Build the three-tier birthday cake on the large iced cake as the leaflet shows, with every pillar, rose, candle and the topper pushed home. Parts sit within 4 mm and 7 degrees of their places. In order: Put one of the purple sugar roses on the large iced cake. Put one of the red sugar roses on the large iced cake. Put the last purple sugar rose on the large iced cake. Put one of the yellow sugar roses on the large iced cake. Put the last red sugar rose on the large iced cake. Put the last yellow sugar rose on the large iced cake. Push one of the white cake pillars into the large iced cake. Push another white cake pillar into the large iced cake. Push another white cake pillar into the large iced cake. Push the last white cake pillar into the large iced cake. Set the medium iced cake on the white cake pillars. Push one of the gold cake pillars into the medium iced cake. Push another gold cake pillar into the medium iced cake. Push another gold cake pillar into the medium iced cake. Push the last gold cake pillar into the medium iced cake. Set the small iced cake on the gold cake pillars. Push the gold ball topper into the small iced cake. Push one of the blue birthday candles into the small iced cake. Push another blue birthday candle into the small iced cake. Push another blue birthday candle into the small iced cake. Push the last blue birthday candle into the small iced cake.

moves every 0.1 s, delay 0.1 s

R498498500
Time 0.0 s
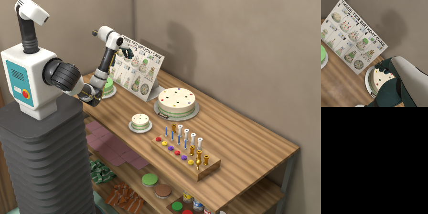C534 R449768755500600500558500581096t515488623i521606624m504606625r487607622l472604602e417783691

hold
Ri501500500r500489501l500498501
Ri502500500m501500500r500458494l502476507
Rm502500500r502437467l506446496
Rm502500500r503451448l507440468
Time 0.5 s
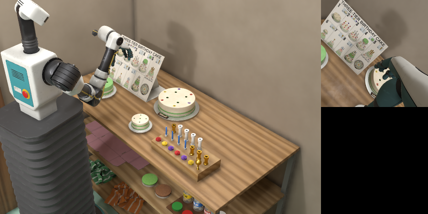C534 R449768755500600500558500581096t515488623i523605624m505606625r488560612l474575609e417783691

Ri501500500l505463455
Rl501490466
hold
Rr500500498l500502495
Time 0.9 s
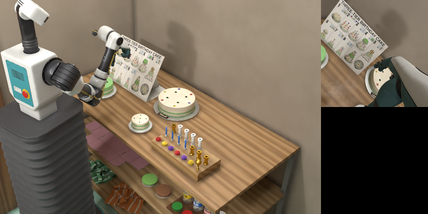C534 R449768755500600500558500581096t515488623i524605624m506606625r490539570l478538563e417783691

R499499499r500501496l501501497
R501500499500500499500r500501496
R504501499499500497500r500500498l500500499
R508503499498501495500r500500499
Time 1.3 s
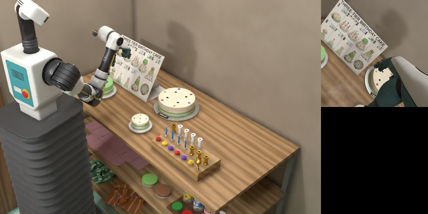C534 R450768755502600500558499581096t515488623i524605624m506606625r490540567l479539560e418783690

R512505498497501494500
R516507497496502492500
R520507495495502490500
R524509493493502488500
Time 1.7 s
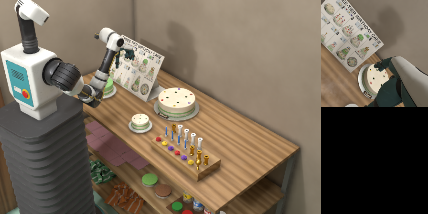C534 R457771754512599494560497580096t515488623i524605624m506606625r490540566l479539560e418784689

R528509491492501486500
R531510489490501485500
R534509486488501483500
R537509483486502481500
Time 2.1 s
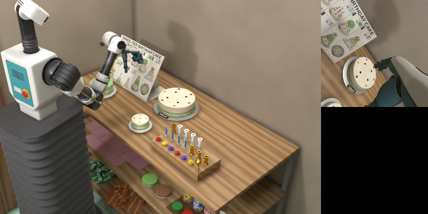C534 R471775749531593481560496580096t515488623i524605624m506606625r490540566l479539560e419786686

R539508480484502479500
R540506476481501478500
R541503473477500477500
R541499470474500477500
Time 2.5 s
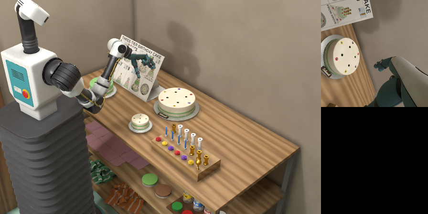C534 R487778741553576462561497579096t515488623i524605624m506606625r490540566l479539560e419789683

R540495468471501476500
R537490467468501475500
R534486466463500475500
R530481468460500475500
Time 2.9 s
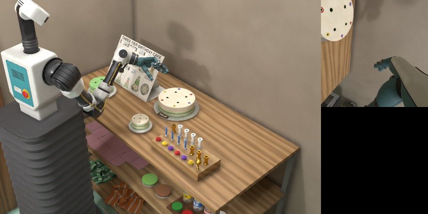C534 R506773725572527436563512577096t515488623i524605624m506606625r490540566l479539560e420793677

R526476471456501475500
R520473476453502476500
R514471482450503476500
R508471489448504477500
